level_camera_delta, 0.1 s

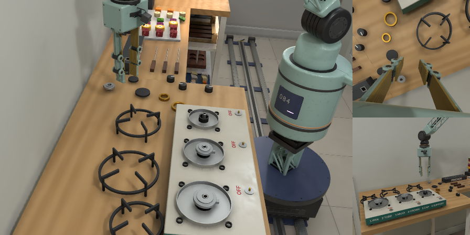R -122 608 1081, 1 100 -1, -59 0 -81, 51. Base. Camera 743, 4 59 81, 100 -7 0

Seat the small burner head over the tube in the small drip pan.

R460510549502506502500 B500500500
